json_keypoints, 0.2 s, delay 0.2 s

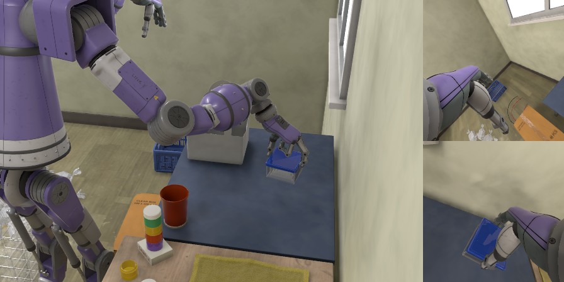R 319 -635 116, 0 -2 -100, -3 -100 2, 86, tips 13 -4 124, 24 96 125, 6 98 125, -10 43 56. L 516 -68 353, 0 0 -100, -100 0 0, 96, tips 15 12 123, 21 -106 124, 4 -106 125, -13 -107 122. Camera -906 -1020 958, 76 39 -53, 46 -89 0
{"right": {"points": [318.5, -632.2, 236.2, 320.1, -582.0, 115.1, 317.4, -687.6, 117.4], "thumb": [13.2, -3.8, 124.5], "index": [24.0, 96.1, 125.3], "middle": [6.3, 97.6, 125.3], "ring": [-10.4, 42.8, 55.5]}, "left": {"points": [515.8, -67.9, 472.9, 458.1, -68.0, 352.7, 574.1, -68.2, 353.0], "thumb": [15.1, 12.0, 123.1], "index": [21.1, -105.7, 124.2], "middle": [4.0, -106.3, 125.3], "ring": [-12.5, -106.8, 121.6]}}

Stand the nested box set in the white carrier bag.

{"right": {"points": [391.2, -573.4, 267.7, 388.0, -529.6, 147.1, 396.1, -620.1, 148.3], "thumb": [16.9, 46.7, 119.5], "index": [22.2, 70.3, 125.4], "middle": [6.0, 75.2, 123.9], "ring": [-10.4, 42.8, 55.4]}, "left": {"points": [515.9, -67.7, 472.6, 458.1, -67.9, 352.6, 574.1, -68.2, 352.7]}}
